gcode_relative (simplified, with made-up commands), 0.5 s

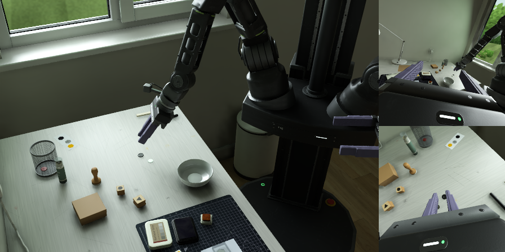R 349 -515 85, 25 -48 -84, -88 -47 0, 24. L 433 108 332, 25 -97 -7, -97 -25 1, 110. Camera 1405 70 1025, -75 -29 -60, -37 93 0

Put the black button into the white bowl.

T1 G91 G1 X-0.8 Y-1.0 Z-22.4 A0.2 B0.2 C-0.6 S24.2
T2 G91 G1 X0.3 Y-0.4 Z-0.1
